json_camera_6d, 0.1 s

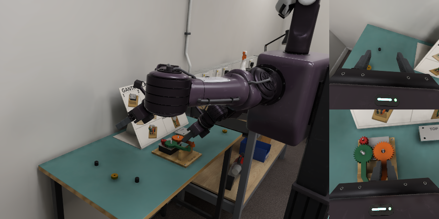R 97 131 1182, -55 59 59, 58 -25 78, 13. L -150 48 987, -75 47 47, 36 -30 88, 65. Base. Camera 604, 6 -94 -35
{"right": {"position": [0.097, 0.131, 1.182], "rotation": [-0.608, -0.767, 0.204, 0.576, -0.249, 0.778], "gripper": 0.013}, "left": {"position": [-0.150, 0.048, 0.987], "rotation": [-0.552, -0.832, -0.058, 0.362, -0.302, 0.882], "gripper": 0.065}, "base": [0.000, 0.000, 0.000]}

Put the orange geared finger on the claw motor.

{"right": {"position": [0.097, 0.136, 1.184], "rotation": [-0.608, -0.768, 0.204, 0.577, -0.250, 0.778], "gripper": 0.000}, "left": {"position": [-0.150, 0.048, 0.987], "rotation": [-0.552, -0.832, -0.058, 0.362, -0.302, 0.882], "gripper": 0.065}, "base": [0.000, 0.000, 0.000]}
